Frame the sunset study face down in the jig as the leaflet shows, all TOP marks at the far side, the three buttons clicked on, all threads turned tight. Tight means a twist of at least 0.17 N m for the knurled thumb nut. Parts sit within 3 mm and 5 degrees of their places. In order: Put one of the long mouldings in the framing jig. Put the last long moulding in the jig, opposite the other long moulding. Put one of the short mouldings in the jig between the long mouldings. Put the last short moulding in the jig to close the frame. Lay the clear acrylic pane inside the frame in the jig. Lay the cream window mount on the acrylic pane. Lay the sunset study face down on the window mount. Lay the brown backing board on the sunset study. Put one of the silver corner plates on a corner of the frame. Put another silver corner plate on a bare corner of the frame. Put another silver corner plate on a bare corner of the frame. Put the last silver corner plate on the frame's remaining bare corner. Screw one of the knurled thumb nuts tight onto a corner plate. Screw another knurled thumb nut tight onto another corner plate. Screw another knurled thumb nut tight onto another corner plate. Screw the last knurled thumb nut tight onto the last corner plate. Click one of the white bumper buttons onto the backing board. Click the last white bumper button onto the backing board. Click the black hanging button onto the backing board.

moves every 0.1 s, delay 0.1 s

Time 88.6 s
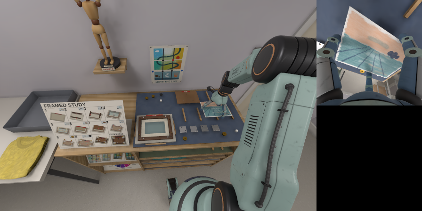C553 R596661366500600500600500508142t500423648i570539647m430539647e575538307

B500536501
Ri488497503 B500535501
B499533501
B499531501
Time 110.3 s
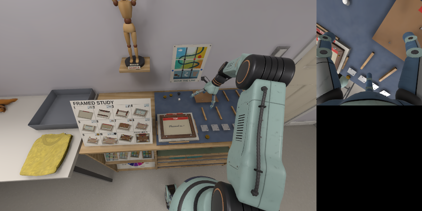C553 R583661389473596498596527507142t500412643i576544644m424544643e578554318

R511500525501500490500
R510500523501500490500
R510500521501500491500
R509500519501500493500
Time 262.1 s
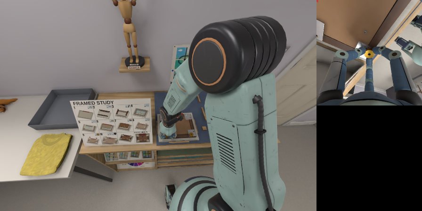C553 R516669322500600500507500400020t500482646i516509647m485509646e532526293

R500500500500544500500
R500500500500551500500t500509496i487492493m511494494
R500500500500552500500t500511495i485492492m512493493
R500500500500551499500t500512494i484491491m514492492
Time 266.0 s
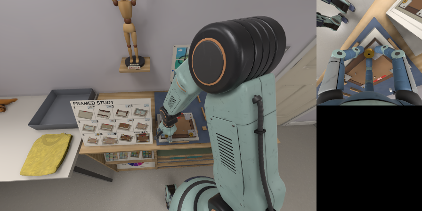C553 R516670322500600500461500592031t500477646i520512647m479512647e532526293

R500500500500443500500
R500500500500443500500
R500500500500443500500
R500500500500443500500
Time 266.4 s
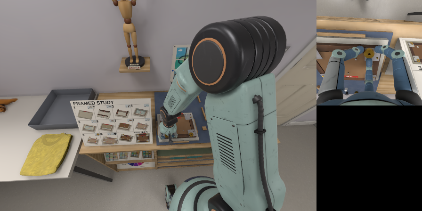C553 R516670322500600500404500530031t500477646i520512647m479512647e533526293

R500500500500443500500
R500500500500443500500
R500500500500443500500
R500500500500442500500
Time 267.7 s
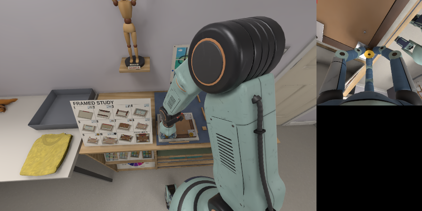C553 R516670322500600500505500400021t500481647i516510647m484509647e532526293

Rt500511494i484490491m516491491
Rt500512494i483490490m517490490
Ri484490491
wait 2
R500499500500521500500
R500499500500543500500
R500500500500550500500
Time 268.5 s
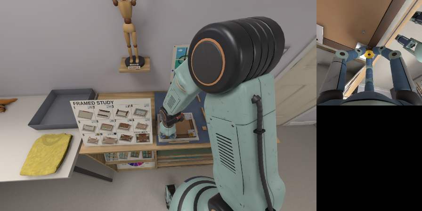C553 R516670322500600500492500400019t500482646i515508646m485509646e532526293

R500500500500551500500
R500500500500551500500
R500499500500551500500i483492491m515490491
R500499500500551499500
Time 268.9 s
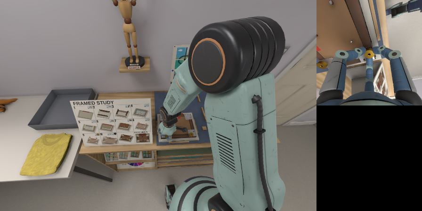C553 R516670322500600500425500434019t500482646i516508646m486509646e532526294

R500500500500552499500
R500500500500551500500
R500499500500551500500
R500499500500551500500
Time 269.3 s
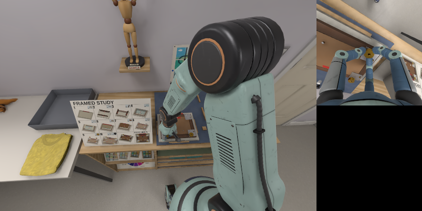C553 R516670322500600500400500506019t500482646i515508646m485509646e532526294

R500500500500551500500
R500500500500551500500
R500500500500551500500
R500499500500551500500
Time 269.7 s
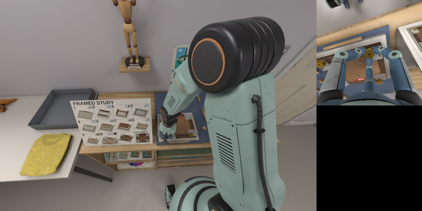C553 R516670322500600500433500574019t500482646i515508646m485509646e532526294

R500499500500551500500i483493491
R500500500500551499500
R500500500500551499500
R500499500500551500500
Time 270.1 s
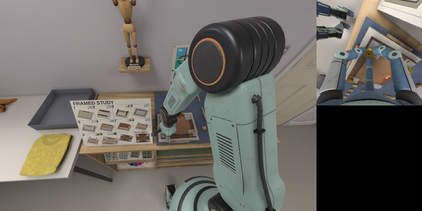C553 R516670322500600500505500600019t500482646i515508646m485509646e532526294

R500499500500548500500t500509496i487494494m511492494
R500500500500530500500t500503498i496498498m504497498
Rt500499500i501500500m499501500
Rt500497500i503502500m498502500
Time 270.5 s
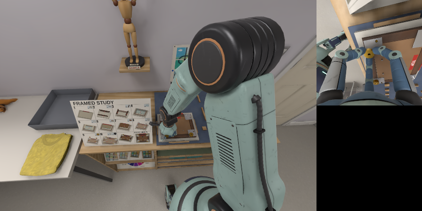C553 R516670322500600500563500578019t500482646i515509646m485509646e532526294

Rt500496500i504502500m497502500
hold
Ri502502500m497501500
Ri502501500m498501500
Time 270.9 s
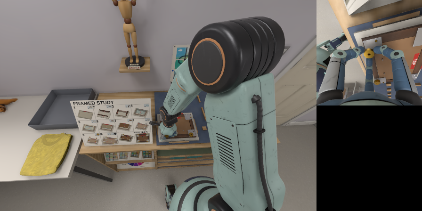C553 R516670322500600500564500577027t500478646i519510646m482511647e532526294

Rt500499500i501501500m498501500
hold
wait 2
R500500500500476500500
R500500500500452500500
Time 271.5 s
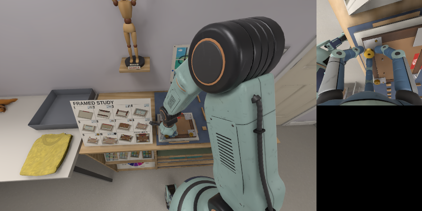C553 R516670322500600500552500585031t500477646i520512646m479512647e532526294

R500500500500443500500
R500500500500443500500
R500500500500443501500
R500500500500443501500
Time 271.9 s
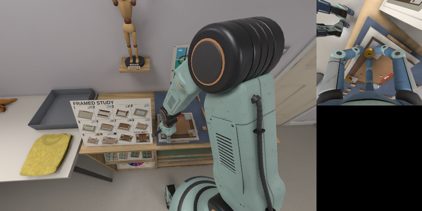C553 R516670322500600500480500598031t500477646i520512646m479512647e532526294

R500499500500443500500
R500499500500443500500
R500500500500443500500
R500500500500443500500
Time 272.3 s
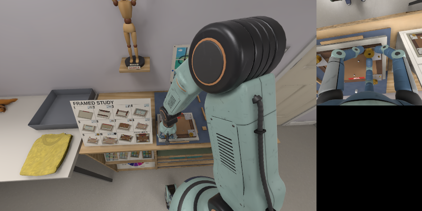C553 R516670322500600500412500548031t500477646i520512646m479512647e533526293

R500500500500443500500
R500500500500443500500
R500500500500443500500
R500500500500443500500
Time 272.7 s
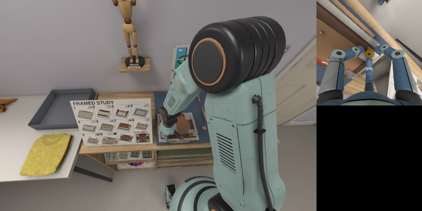C553 R516670322500600500407500464031t500477646i520512646m479512647e532526293

R500500500500443500500
R500500500500443500500
R500500500500443500500
R500500500500446500500t500505500i496498500m504497500
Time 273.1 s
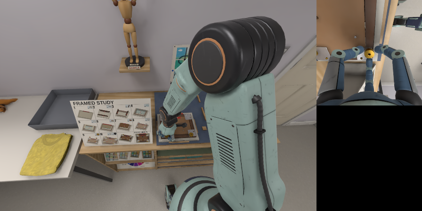C553 R516670322500600500478500403031t500477646i520512646m479512647e532526293

R500500500500467500500t500509500
Rt500504500i496498500m504497500
Rt500501500i496498500m505498500
R500500499500500500500t500501500i499499500m502499500
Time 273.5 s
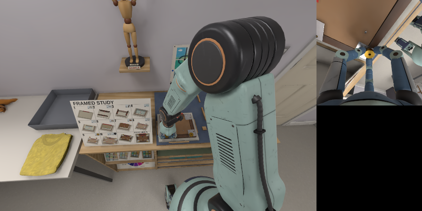C553 R516670322500600500507500400023t500482647i517510647m482510647e532526293

Rt500506498i494496497m507496497
Rt500512495i488493493m513493492
Rt500514493i484491491m517491490
Rm516491491
hold
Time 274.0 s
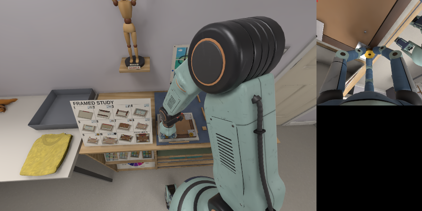C553 R516670322500600500507500400019t500483646i516509646m484509646e532526293

Rt500511495
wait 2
R500500501500522500500
R500500501500543500500
R500499500500550500500
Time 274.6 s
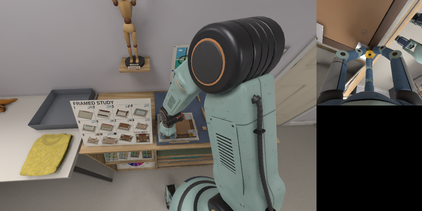C553 R516670322500600500485500401019t500484646i517508646m485510646e532526294

R500499500500551500500i483494492m514489492
R500500500500552500500
R500500500500552500500
R500500500500551500500
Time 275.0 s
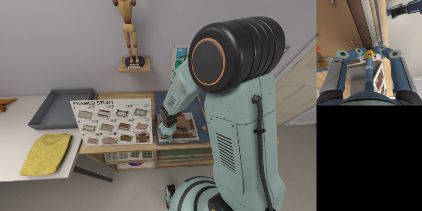C553 R516670322500600500426500433019t500483646i516508646m485509646e532526294

R500500500500551500500
R500500500500552499500
R499500500500551499500
R499500500500551500500
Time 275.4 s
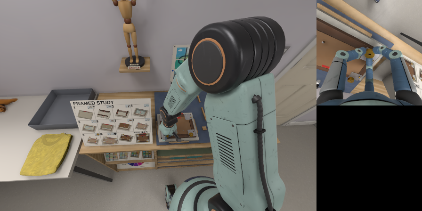C553 R516670322500600500400500504019t500483646i516509646m485509646e532526294

R500500500500551500500
R500500501500551500500
R500500501500552500500
R500500500500551500500
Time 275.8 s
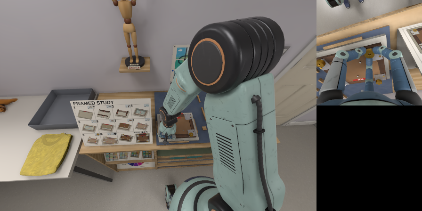C553 R516670322500600500432500573019t500483646i516508646m484509646e532526294

R500500500500551500500
R500500500500551500500
R500500500500552499500
R500500500500551499500
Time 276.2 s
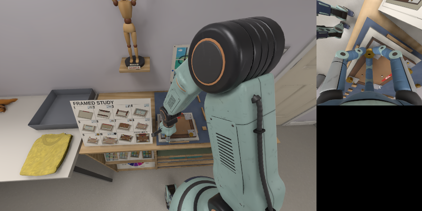C553 R516670322500600500503500600019t500483646i516508646m485509646e532526294

R500500500500547500500t500509496i488495494m510492494
R500500500501530500500t500503499i496498498m504497498
R500500500500511500500t500499500i501500500m499501500
Rt500497500i503502500m497502500
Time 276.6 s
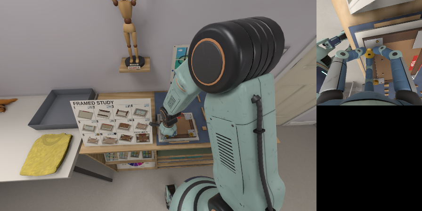C553 R516670322500600500562500578020t500483646i516508646m484509646e532526294

Rt500495500i503502500m496502500
hold
hold
Ri501501500
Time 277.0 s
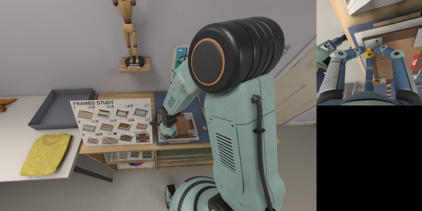C553 R516670322500600500563500577028t500478646i519510646m481511647e532526294

Rt500499500i501501500
hold
Rt500499500
Ri500501500
hold
R500500500500496500500
R500500500500476500500
R500500500500454500500
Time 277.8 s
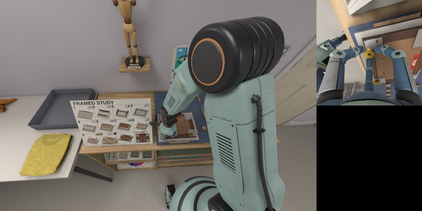C553 R516670322500600500561500579031t500476646i520512646m480512647e532526294

R500500500500445500500
R500500500500444500500
R500499500500443501500
R500499500500443501500
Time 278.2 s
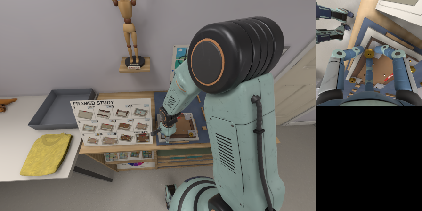C553 R516670322500600500490500599031t500476646i520512646m480512647e532526294

R501500501500442500500
R500501501500443500500
R500500500500443500500
R500500500500443500500
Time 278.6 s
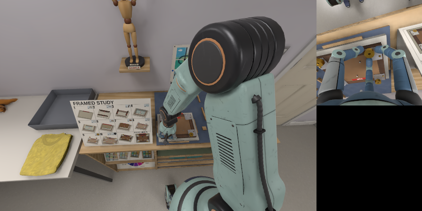C553 R516670322500600500417500556031t500476646i520512646m480512647e532526294

R500500500500442500500
R500500500500442500500
R500500500500443500500
R500500500500443500500
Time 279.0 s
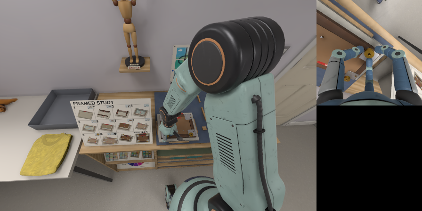C553 R516670322500600500404500473031t500476646i520512646m480512647e532526294

R500500500500442500500
R500500500500443500500
R500500500500443500500
R500500500500447500500t500505500i496498500m504498500
